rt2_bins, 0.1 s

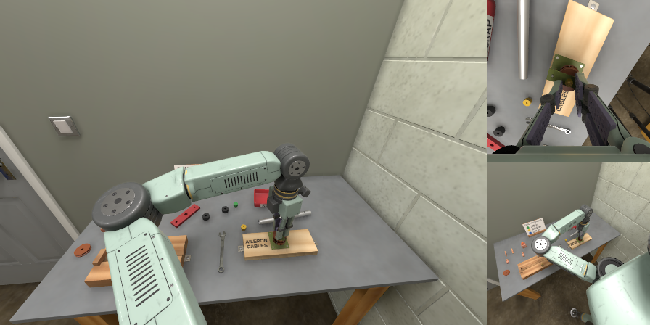R 611 -112 89, 0 0 -100, -91 -41 0, 20. Base. Camera 246 0 548, 86 0 -51, 0 -100 0

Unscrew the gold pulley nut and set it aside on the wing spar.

0 128 128 128 128 128 88 212 128 128 128
